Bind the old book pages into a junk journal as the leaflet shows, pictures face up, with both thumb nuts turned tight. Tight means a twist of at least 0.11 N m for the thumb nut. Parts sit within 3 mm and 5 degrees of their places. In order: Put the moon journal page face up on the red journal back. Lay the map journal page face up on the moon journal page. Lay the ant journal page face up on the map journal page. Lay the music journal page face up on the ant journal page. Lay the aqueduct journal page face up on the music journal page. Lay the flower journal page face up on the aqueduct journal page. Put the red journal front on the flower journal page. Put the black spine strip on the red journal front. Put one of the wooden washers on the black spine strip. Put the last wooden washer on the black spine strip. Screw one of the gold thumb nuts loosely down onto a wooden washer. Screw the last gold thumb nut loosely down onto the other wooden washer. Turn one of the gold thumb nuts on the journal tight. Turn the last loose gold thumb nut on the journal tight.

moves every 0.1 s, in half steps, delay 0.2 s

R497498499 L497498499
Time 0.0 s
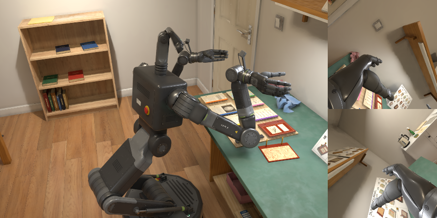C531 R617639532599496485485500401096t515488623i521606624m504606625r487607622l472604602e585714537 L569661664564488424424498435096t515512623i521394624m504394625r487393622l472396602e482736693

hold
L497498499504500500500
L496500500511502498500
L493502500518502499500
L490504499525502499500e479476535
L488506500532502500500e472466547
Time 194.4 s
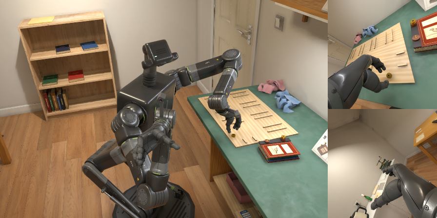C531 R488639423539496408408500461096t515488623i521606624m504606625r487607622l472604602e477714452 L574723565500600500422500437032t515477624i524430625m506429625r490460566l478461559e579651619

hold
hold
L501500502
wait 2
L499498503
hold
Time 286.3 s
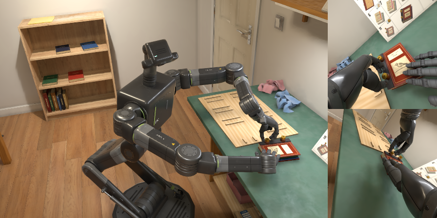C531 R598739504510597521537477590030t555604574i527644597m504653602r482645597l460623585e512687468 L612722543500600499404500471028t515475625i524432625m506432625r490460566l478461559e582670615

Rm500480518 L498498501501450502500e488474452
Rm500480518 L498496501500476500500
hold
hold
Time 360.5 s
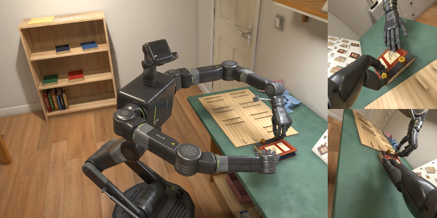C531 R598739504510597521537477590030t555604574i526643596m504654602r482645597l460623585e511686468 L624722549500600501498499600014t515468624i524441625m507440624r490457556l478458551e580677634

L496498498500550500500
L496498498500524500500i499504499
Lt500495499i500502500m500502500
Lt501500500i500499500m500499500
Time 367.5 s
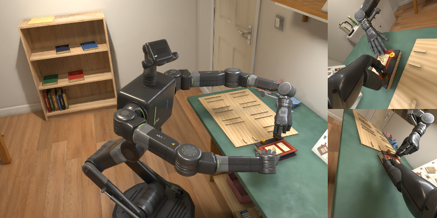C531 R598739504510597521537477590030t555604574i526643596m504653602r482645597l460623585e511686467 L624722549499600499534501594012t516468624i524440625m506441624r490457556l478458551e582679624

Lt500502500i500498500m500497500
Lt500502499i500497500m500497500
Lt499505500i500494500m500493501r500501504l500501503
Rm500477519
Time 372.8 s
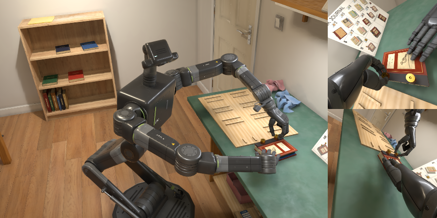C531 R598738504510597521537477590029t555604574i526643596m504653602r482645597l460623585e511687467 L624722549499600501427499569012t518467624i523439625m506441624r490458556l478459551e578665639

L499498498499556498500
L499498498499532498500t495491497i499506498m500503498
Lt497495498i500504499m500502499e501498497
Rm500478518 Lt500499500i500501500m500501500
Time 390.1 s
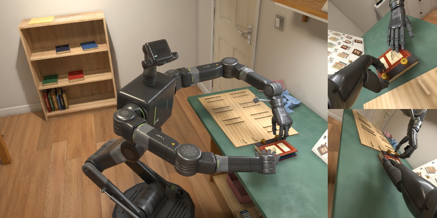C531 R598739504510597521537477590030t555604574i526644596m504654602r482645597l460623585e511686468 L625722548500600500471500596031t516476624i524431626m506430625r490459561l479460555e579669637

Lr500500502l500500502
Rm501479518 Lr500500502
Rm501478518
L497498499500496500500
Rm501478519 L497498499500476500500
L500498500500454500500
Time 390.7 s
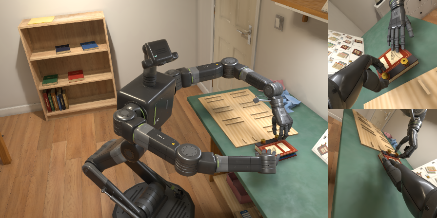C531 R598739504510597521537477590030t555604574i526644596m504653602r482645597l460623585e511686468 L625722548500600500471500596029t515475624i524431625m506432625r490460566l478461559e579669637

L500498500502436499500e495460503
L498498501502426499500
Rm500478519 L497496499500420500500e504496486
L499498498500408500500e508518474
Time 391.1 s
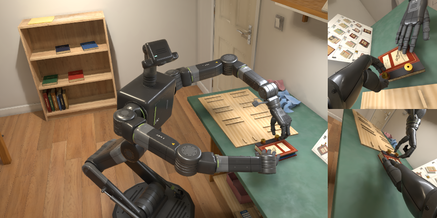C531 R598739504510597521538477590030t555604574i526644596m504653602r482645597l460623585e511686468 L625723549500600501436499577029t515475624i524431625m506432625r490460566l479461559e578663638

L500500500500404500500
Rm501478519 L499496498499414498500
L499498498500434500500
L499498498500462500500
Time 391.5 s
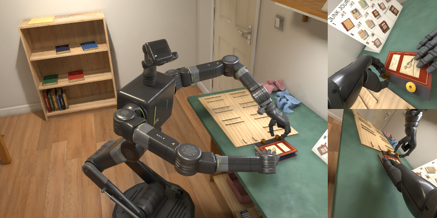C531 R598739504510597521537477590030t555604574i526644596m504653602r482645597l460623585e512686468 L625722549500600500403500525029t515475624i524431625m506432625r490460566l479461559e580665631

hold
L498500501
hold
hold
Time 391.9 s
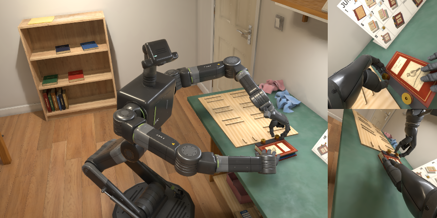C531 R598739504510597521537477590030t555604574i526644596m504654602r482645597l460623585e512686468 L625722548500600499400500508029t515475624i524431625m506432625r490460566l479461559e581665628

hold
Lt500497500i500504500m500503500
Lt500495500i500505500m500504500
Li500505500m500505500
Lt500496500i500506500m500505500
Lt500501500i500505500m500505500
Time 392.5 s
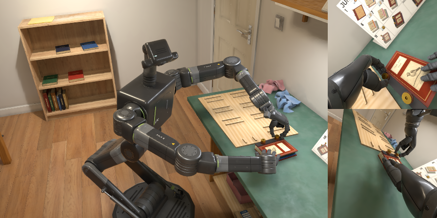C531 R598739504510597521538477590030t555604574i526644596m504654602r482645597l460623585e511686468 L625722549500600500400500509022t515472624i524435626m506435625r490460566l479461559e581665628

Li500506500m500505500
Li500506500m500505500
Rm500477519 Li500501500m500505500
Li500500499m500505500
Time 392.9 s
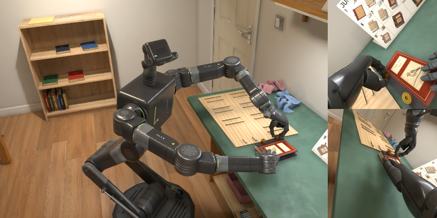C531 R598739504510597521538477590030t555604574i526644596m504654602r482645597l460623585e511686468 L625722549500600500400500509017t515472624i524441626m506441625r490460566l479461559e581665628

Lt500494499i499505498m500502499
L497498499500502500500t501486497i499510497m499505497r500500498l500500498
L497498499500508500500t501481495i498512497m499507496r500500497l501500497
L497498499500516500500t502484495i498510497
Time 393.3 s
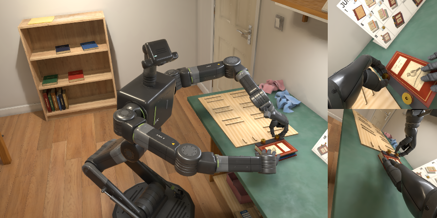C531 R598738504510597521537477590030t555604574i526644596m504653602r482645597l460623585e511686468 L626722549500600500400500509014t515472624i524442626m506443626r490460566l479461559e581665628

L498498501500524500500r500500497l501499497
L498498501500528500500r500500497
L500498500500532500500i497510496l500500498
L499498498500534500500t500485496i497511496r500500497l500500498e496498521
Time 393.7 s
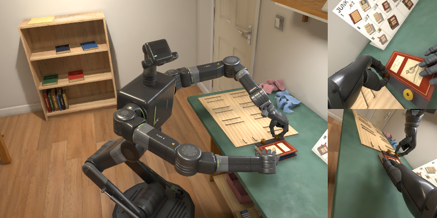C531 R598738504510597521537477590030t555604574i526644596m504653602r482645597l460623585e511686468 L625722549500600500402500521011t516469624i524443626m506444625r490460562l479460556e580665630

L499498498500532500500t499486496l500500498
Rm501478519 L497498499500532500500t498486496m500505497r500499497l500499498
L497498499500532500500t497484495i498512496m500506497l500499498
L497498499500534500500t496482494i498514495
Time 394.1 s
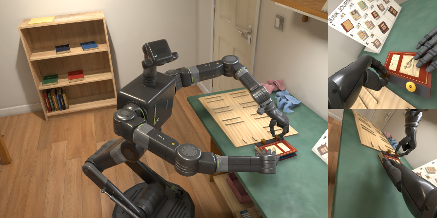C531 R598738504510597521537477590030t555604574i526644596m504653602r482645597l460623585e511687468 L625722548500600500410500543011t518469624i524442626m505445625r491460559l479460553e580665634

L497498499500534500500t496480493i497515494m500507496r499499499l500499499
Rm500478519 L497498499500534500500t495480493
L497498499500532500500r499499499
L497498499500532500500r500499499
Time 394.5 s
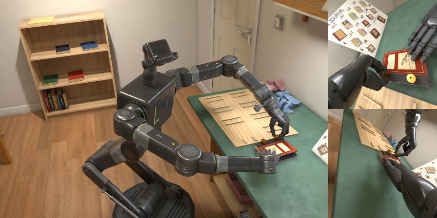C531 R598739504510597521537477590030t555604574i526644596m505653602r482645597l460623585e511686467 L625722548500600500422500562010t519469624i525442626m505445625r490459557l478459551e579667637

L497496499500528500500
L497496499500520500500
L497496499500512500500t494481493r500499499
hold
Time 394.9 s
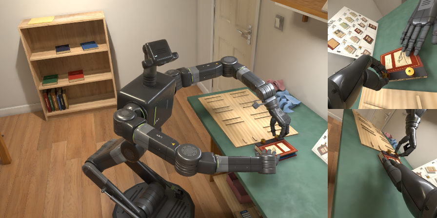C531 R598739504510597521537477590030t555604574i526644596m504654602r482645597l460623585e511686467 L625722548500600500436500577010t518469624i524442626m505445625r490458556l478458551e579668639

hold
Lt495482493
Lt497491497i499507497m500503498
Rm500477518 Lt500501500i500499500m500499500
hold
Lt500502500i499499500m500498500
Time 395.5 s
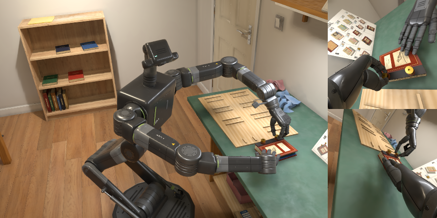C531 R598739504510597521537477590030t555604574i526644596m504653602r482645597l460623585e511686467 L625722548500600500438500579012t518469624i524441626m505444625r490457556l478458551e578669639

L499498498t500502500i499499500m500498500
Lt500503500i500498500m500497500
Lt499507500i500490499m500489500r500501502l501502502
Lt498505500i500491499m501488500r500502506l500502506
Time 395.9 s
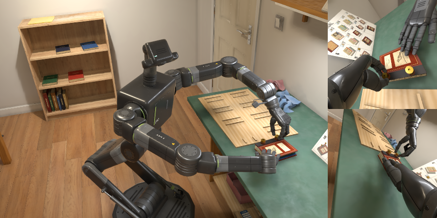C531 R598738504510597521537477590030t555604574i526644596m504653602r482645597l460623585e511686468 L625722548500600500439500579016t518471624i524439626m505442625r490457556l478458551e579669639

Rm501478519 Lt498502500i500494499m501492500r500501504l500501504
Lt498499500i500499500m501498500r500501506l500501503
Li500501500r500501505l500500502
Lr500501505
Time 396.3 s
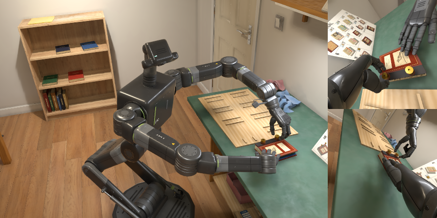C531 R598738504510597521537477590030t555604574i526644596m504653602r482645597l460623585e512686468 L625722548500600500439500579031t516476624i524431625m506430625r490459560l478460556e579669639

Lr500500502l501500502
Lr500500501l501500502
hold
Lt500498500i500504500m500502500l500500502
Lt500496500i500505500m500504500l500500501
Li500505500
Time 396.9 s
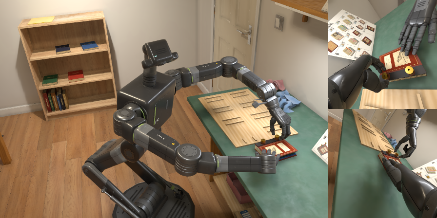C531 R598739504510597521537477590030t555604574i526644596m504653602r482645597l460623585e511686468 L625722548500600500439500579029t515475624i524431625m506431625r490460566l479461559e579669639

Lt500496500i500506500m500504500
Lt499497500i500505500m500504500
Lt499499500i500506500m500504500
Lt500502500i500506500m500504500
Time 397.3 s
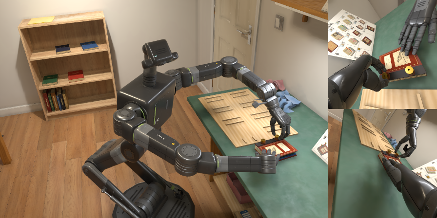C531 R598739504510597521537477590030t555604574i526644596m504653602r482645597l460623585e511686468 L625722548500600500439500579021t516472624i524437626m506435625r490460566l479461560e579669639

Li500501499m500504500
Lt500501500m500504500
Lm500504500
Lt500498500i499502500m501500500
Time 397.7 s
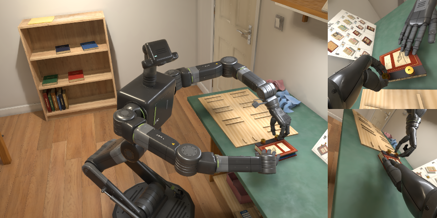C531 R598739504510597521537477590030t555604574i526644596m505653602r482645597l460623585e511686468 L625722548500600500439500579017t515473624i524441626m506441625r490460566l479461560e579669639

L498500501500508500500t501489498i499506499m500504498r500500499l500500499
Rm500478519 L498500501500516500500t501485496i498508498m500506497r500500497l501500497e500500500
L498500501498524501500t501487496m499505497
L497498499500530500500t500486496i498509497m499506497r500500497
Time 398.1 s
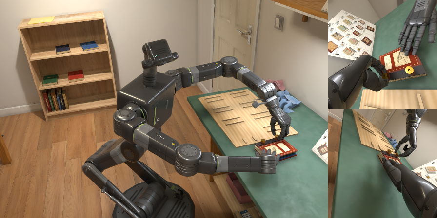C531 R598739504510597521537477590030t555604574i526644596m504653602r482645597l460623585e511686468 L625722548500600500442500581014t516471624i524441626m506442625r490460565l479461559e579669639

L497500499500534500500t501484495i498510496m500507496r500500497l500500498
L497500499500536500500m500507497l500500498
L497498499500534500500t500485495m500506498r500500497l500500498
L497498499500534500500t500482494i499512495m500506497r500500497l501499498
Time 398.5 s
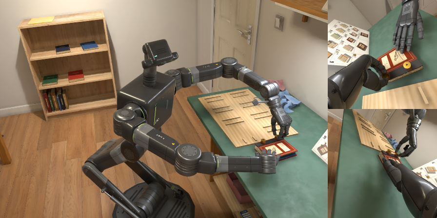C531 R598739504510597521537477590030t555604574i526644596m504654602r482645597l460623585e511686468 L625722548500600500460500592013t516469624i523441626m506443624r490460561l479461556e579671638

L496498498500534500500t500480493i498514495m500507497l500499498
Rm500477519 L495498499500536500500t500478492i498516494m500507496r500499498l500499498
L495498499500536500500l500499498
L495498499501534502500m499506497r499499498e505504474
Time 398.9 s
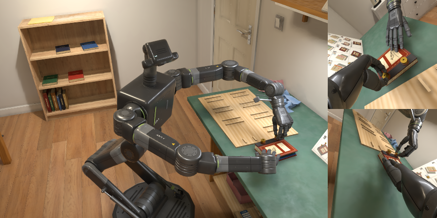C531 R598739504510597521537477590030t555604574i526644596m505654602r482645597l460623585e511686467 L626722548500600500479500598012t517469624i524440625m506444624r491460559l479460554e579673637

L495498499501528502500t498479492r499499499
L495498499500522500500
L496498498500512500500
Lt497480493r500498499l500499499
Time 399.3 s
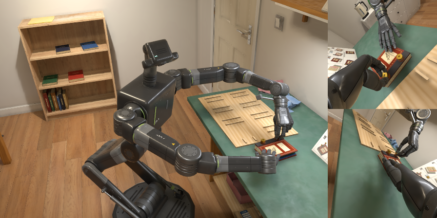C531 R598738504510597521537477590030t555604574i526644596m505653602r482645597l460623585e511686467 L625722548500600500503500600010t518467623i525441626m505445624r490459557l479459552e580675632

hold
Rm500478519
Lt495480492
hold
Lt495481493m501504498
Lt497491497i498508497m500502499
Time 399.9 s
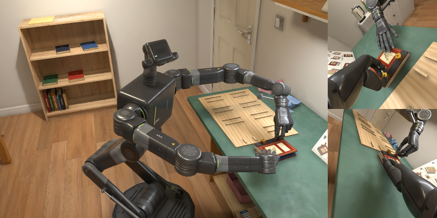C531 R598738504510597521537477590030t555604574i526644596m504653602r482645597l460623585e511686467 L625722548500600499507501600010t518468623i525441626m505445623r490457556l478458551e581675631

Lt500501500i500499500m499500500
Rm499478519 Lm500499500
L496498498t500501500i500498500m500498500
Rm499478518 Lt500501500i500498500m500497500
Lt500502500i500496500m500496500
Rm500478518 Lt498506500i500493500m501489501r500500503l500501501
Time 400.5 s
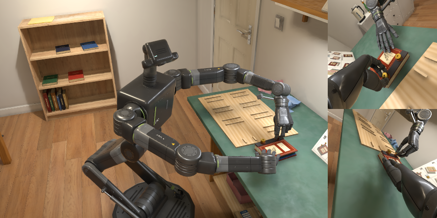C531 R598739504510597521537477590030t555604574i526644596m504654602r482645597l460623585e511686467 L625722548500600500507500600014t519470624i525439626m505444624r490457556l478458551e581675631

Lt497507500i499494500m501488501r500501504l501502505
Lt497504500m501492501r500504505l500502504
Lt498500501r500502506l501502506
Lr500499504l500501504
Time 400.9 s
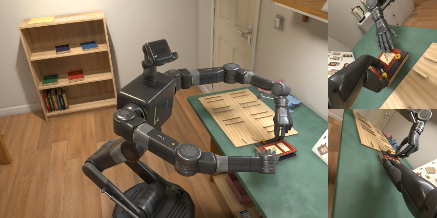C531 R598739504510597521537477590030t555604574i526644596m504653602r482645597l460623585e511686468 L625722548500600500507500600029t516476624i524432626m505432624r490458559l479460554e581675631

Lr500499503l501501504
Lt500499500r500500502l500500502
hold
hold
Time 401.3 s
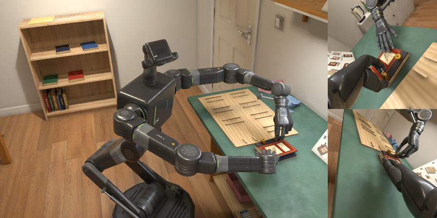C531 R598738504510597521537477590030t555604574i526644596m504653602r482645597l460623585e511686468 L625722548500600500507500600029t515475625i524432626m506431625r490459565l479461559e581675631

L500498500502482499500r500501501
L500498500502460499500
L498498501500440500500
L498500501500426500500e491470536
L498498501500418500500
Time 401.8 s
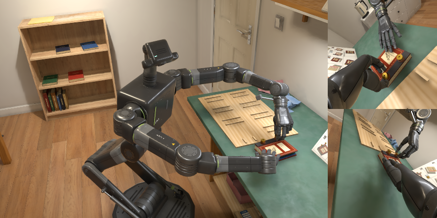C531 R598739504510597521537477590030t555604574i526644596m504653602r482645597l460623585e511686468 L625722548500600500494500600029t515475625i524432626m506431625r490460566l478461559e580674634

L499498498499418498500
L499498498499428498500
Rm500479518 L499498498500440500500
L499496498498464501500
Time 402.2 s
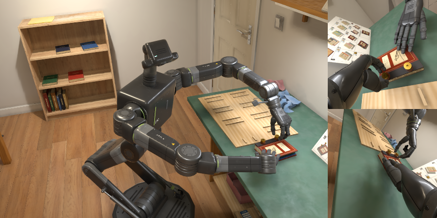C531 R598738504510597521537477590030t555604574i526644596m504653602r482645597l460623585e511687467 L625723549500600501444500583029t515475625i524432626m506431625r490460566l478461559e579668639

L499498498500484500500
L500498500500496500500
Rm500479519
hold
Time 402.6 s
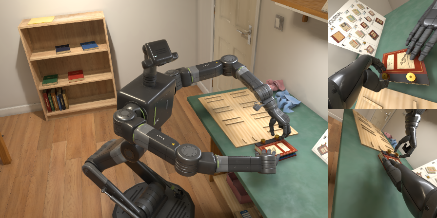C531 R598739504510597521537477590030t555604574i526644596m504653602r482645597l460623585e512687468 L625722548500600500423500563029t515475625i524432626m506431625r490460566l478461559e579666638

Lt500495500i500505500m501503501
Rm500480518 Lt500494500i500506500m501504501
Rm500478518 Li500506500m500504500
Lt500499500i500506500m500506500
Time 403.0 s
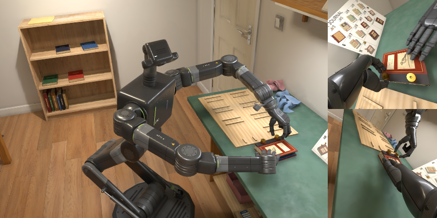C531 R598739504510597521537477590030t555604574i526644596m504654602r482645597l460623585e511687467 L625722548500600500423500563027t515474625i524432626m506432625r490460566l478461559e579666638

Rm500479518 Li500506500m500506500
Li500506500m500505500
Li500502500m500506500
Lm500506499
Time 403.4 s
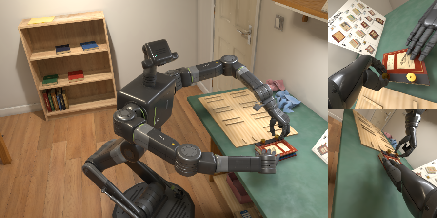C531 R598738504510597521537477590030t555604574i526644596m504653602r482645597l460623585e511687467 L625722548500600500423500563017t515472625i524441626m507439626r490460566l478461559e579666638

Li499500499m500506500
Lt500491498i499507498m500503498
L497500499500502500500t501482495i498511497m499506497r500500497l501500497
L497500499500510500500t501480494i498512497m499507496e500498500
L498500501500518500500m499508496r500500497e499498503
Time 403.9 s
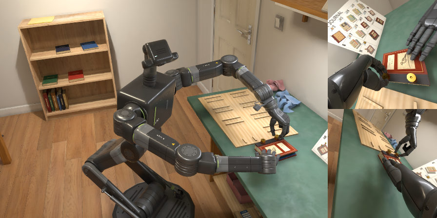C531 R598739504510597521537477590030t555604574i526644596m504654602r482645597l460623585e511687467 L625722548500600500423500563013t515471625i524442626m507443626r490460566l478461559e579666638

L498500501500526500500t502481494r500500497l501499497
Rm501479518 L500500500500532500500t501481494i497511496r500500497
L499498498500534500500t500480493i497512495m500508496r500500497
Rm501478518 L497498499500534500500t500477492i497514494m500509495r500500497l500500498
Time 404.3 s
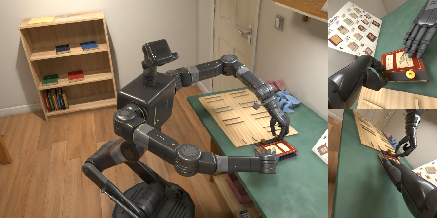C531 R598739504510597521537477590030t555604574i526644596m504654602r482645597l460623585e511687467 L625722548500600500432500573011t517469624i525443626m506444625r490460562l479460555e578667639

L497498499500536500500t499475491i497515494m500510495l500500498
L497498499500536500500t498475491i496516494r500499497l500500498
Rm500479518 L497498499500536500500t496476491l500499498
L497498499500534500500
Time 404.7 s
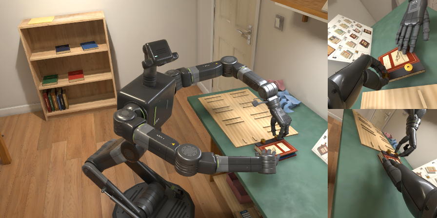C531 R598739504510597521537477590030t555604574i526644596m505653602r482645597l460623585e511687467 L625722548500600500452500588011t519469624i525442626m506445625r490460559l479460553e579669639

L496498498500534500500
L496498498500536500500t495476491i497518493r499499499l500499499e504508484
L497498499500536500500
L497498499500536500500
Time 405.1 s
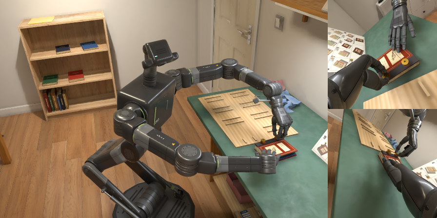C531 R598739504510597521537477590030t555604574i526644596m505653602r482645597l460623585e511687467 L625722548500600500471500596011t519469624i523441627m506445625r491459557l479459551e579672638

L496498500502536499500t493476491m500509495r500498500
L495498499502534499500
Rm499479519 L495498499500528500500m500506497r500498499
L495498499500520500500
